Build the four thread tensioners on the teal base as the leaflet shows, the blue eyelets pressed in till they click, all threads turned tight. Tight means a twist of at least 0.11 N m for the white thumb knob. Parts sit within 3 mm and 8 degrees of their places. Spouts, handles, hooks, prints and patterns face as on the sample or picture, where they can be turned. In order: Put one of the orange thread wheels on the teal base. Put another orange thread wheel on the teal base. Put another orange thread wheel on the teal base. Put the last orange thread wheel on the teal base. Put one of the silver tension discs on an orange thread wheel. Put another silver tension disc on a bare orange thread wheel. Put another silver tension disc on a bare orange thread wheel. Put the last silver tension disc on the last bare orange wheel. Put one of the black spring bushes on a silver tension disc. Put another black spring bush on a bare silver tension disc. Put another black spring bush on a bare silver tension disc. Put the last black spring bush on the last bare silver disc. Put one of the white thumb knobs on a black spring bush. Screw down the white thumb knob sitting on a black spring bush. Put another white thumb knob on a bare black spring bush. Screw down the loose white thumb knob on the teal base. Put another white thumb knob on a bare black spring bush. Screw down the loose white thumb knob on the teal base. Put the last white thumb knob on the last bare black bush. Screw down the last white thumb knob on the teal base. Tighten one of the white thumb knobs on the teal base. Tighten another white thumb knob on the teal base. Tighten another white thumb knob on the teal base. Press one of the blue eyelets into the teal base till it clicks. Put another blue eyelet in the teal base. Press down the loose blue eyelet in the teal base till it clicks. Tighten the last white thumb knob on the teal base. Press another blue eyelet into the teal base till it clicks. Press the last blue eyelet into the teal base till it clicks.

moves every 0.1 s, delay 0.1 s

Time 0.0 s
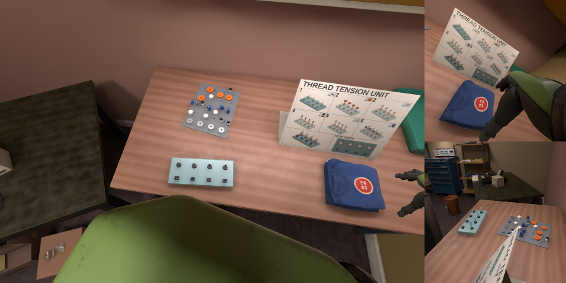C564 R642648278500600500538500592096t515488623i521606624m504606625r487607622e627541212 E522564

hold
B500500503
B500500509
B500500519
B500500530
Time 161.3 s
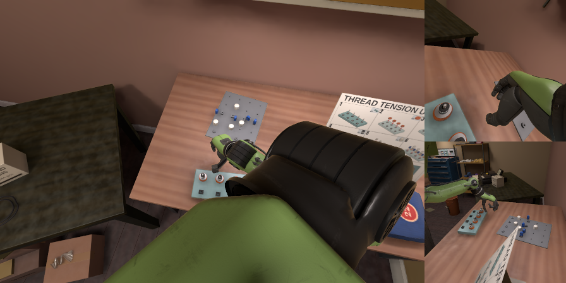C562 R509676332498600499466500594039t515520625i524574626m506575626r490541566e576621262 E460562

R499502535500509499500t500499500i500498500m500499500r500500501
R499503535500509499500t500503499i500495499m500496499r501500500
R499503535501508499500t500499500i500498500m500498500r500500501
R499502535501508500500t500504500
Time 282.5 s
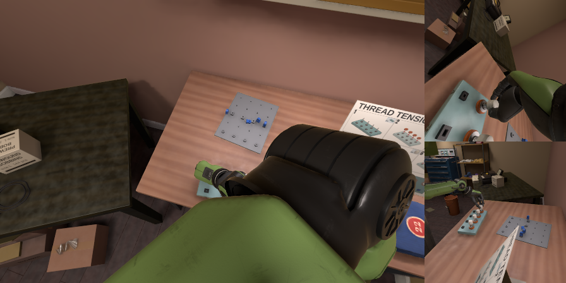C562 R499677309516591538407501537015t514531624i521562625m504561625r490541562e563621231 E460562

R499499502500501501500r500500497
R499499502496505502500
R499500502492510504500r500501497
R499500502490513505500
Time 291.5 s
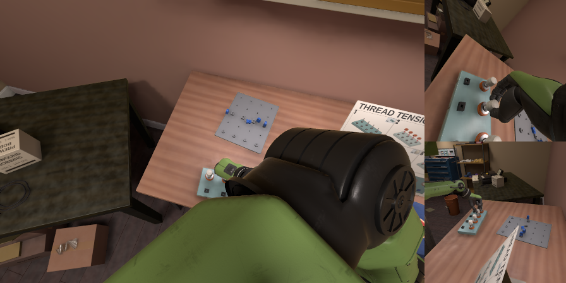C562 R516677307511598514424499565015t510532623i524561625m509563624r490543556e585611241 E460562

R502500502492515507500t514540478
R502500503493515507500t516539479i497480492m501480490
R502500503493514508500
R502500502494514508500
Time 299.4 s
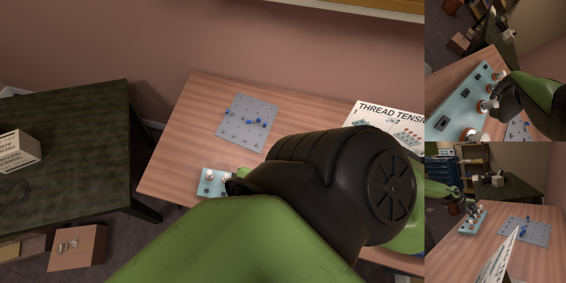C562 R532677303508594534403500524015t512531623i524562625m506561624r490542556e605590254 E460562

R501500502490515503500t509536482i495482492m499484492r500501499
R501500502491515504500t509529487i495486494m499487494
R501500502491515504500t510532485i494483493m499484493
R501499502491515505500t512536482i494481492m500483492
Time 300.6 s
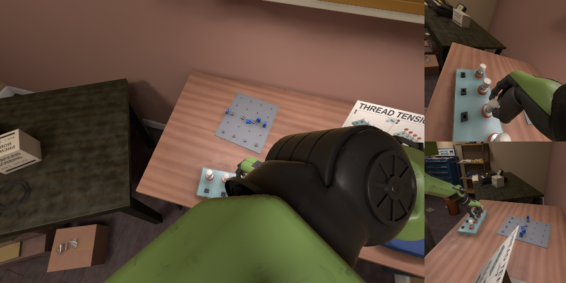C562 R533677304486598489437500578009t508535622i531559624m504560624r490543555e608585266 E460562

R499499499494505508500t518533482i487477488
R498499499i488475486
hold
Rt520533483
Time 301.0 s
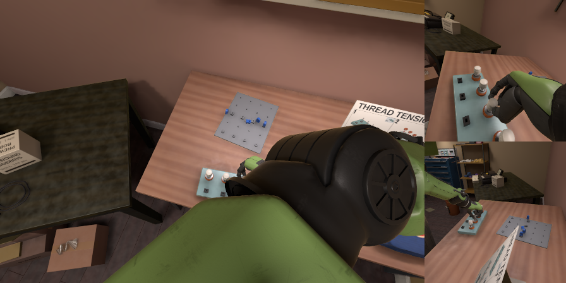C562 R533677304477596484442500582009t509536621i528561625m503560624r490543555e608584268 E460562

Rt516525489i493477490m501486494
Rt506509497i498492497m501495498
R498500498500501500500t500499500i500501500m500501500
Rt500498500i499503500m500503500
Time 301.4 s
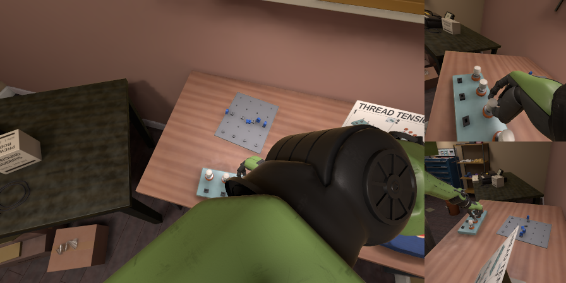C562 R533677304477596484443500582010t508535621i529562625m503559624r490543555e608584268 E460562

Rt501497500i499503500m500504500
Rt502497500i500504500m499505500
Rt505490502i498508500m501511501r500498505
R499499500t508489503i497506500m502508501r500499505
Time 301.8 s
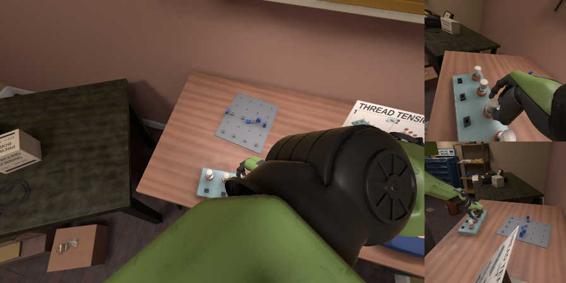C562 R533677304477596484443500582019t508531621i528566625m503564624r490543555e608584268 E460562

Rt506492502i497503500m503504501r500499505
Rt503498501i498500500r500499506
hold
Ri499500500r500499504
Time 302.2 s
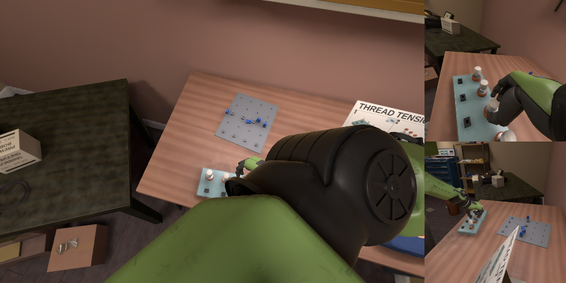C562 R532677304477596484443500582033t515522624i525571625m506571625r490541563e608584268 E460562

R500500500500499500500
R500498500500498500500
R500495500500496500500
R500491500500491500500
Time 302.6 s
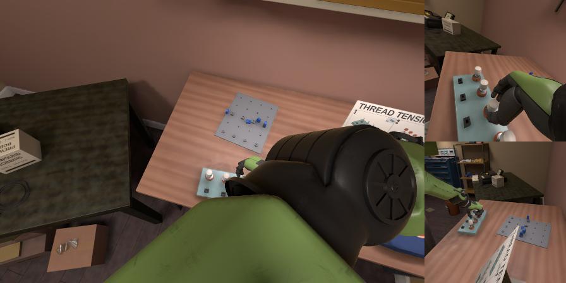C562 R532677304477596483441500581033t515523624i524571625m506571625r490540566e609582270 E460562

R499488500501487499500
R497489501503487496500
R495491501506489494500
R494493501509491492500
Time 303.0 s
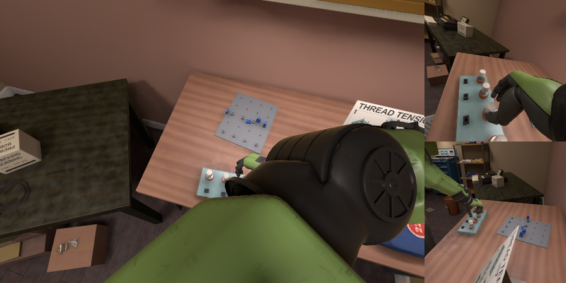C562 R532673304482597482430500571033t515523624i524571625m506571625r490540566e610577279 E460562

R494494500510493491500
R494495500510493492500
R494496501511493492500
R495497501510494493500
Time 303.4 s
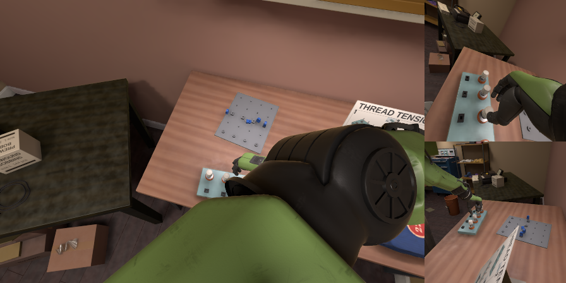C562 R530670305497600497421500561033t515523624i524571625m506571625r490540566e609581274 E460562

R496498500507494495500
R497499500505496497500
R498500500503497498500
hold
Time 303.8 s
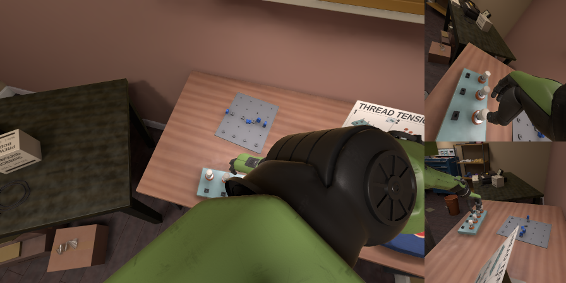C562 R529669306504600507416500555033t515523624i524571625m506571625r490540566e608585269 E460562

hold
B500500499
R500500500 B500500490
B500500474
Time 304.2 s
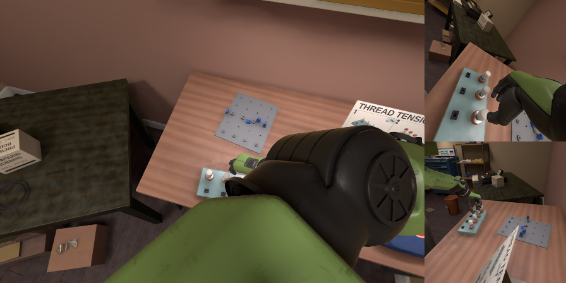C562 R529669306505600508416500554033t515523624i524571625m506571625r490540566e608585269 E460562

B500500456
B500500444
B500500438
B500500440
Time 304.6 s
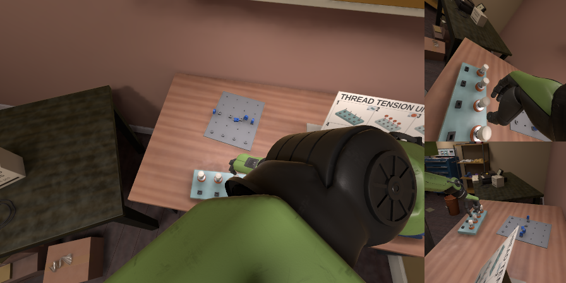C562 R529669306505600508416500554033t515523624i524571625m506571625r490540566e609585267 E460562

B500500448
B500500462
B500500480
hold
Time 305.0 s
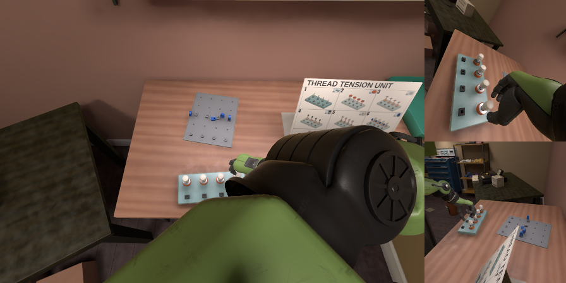C562 R529669306505600508416500554033t515523624i524571625m506571625r490540566e608585269 E460562

hold
hold
hold
hold
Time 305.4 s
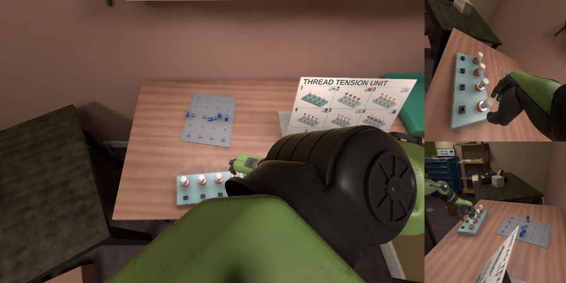C562 R529669306505600508416500554033t515523624i524571625m506571625r490540566e608585269 E460562

R499500500502499499500
R498500500504496498500
R497500500507493496500
R496501500509489495500
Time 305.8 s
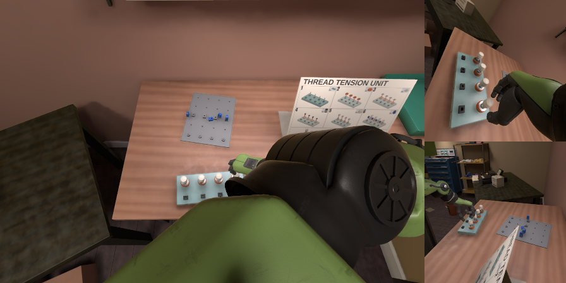C562 R528669306506599511414500552033t515523624i524571625m506571625r490540566e608586267 E460562

R495501500510487495500
R496501500511486495500
R496501500511485496500
R497502500510486497500
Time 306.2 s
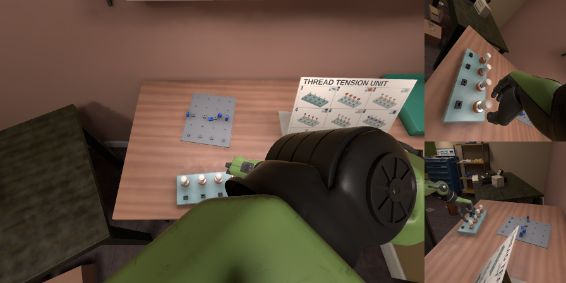C562 R527669307510595529405500532033t515523624i524571625m506571625r490540566e605591259 E460562

R498502500509488498500
R498502500508490498500
R498502500506493499500
R499501500504496500500
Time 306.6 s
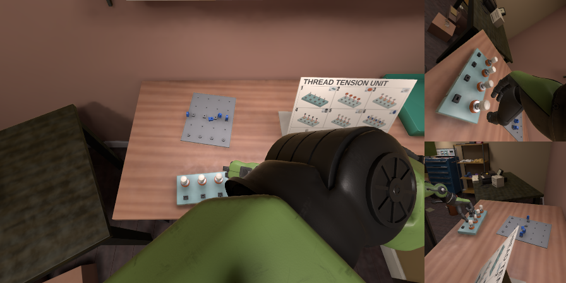C562 R525670307507590543401500516033t515523624i524571625m506571625r490540566e604592255 E460562

hold
R500500500
R500500500500500500500
hold
hold
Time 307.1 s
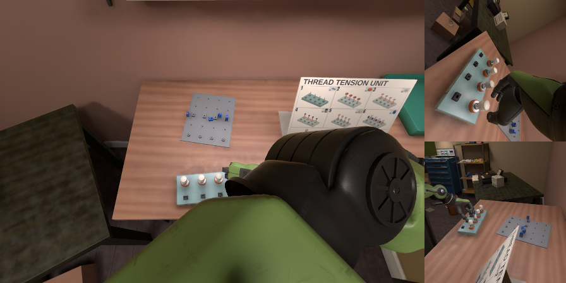C562 R525670307506589545401500513033t515523624i524571625m506571625r490540566e604592255 E460562

R500503500500502500500
R500507500500504500500
R499510500500505500500
R499511500500505500500
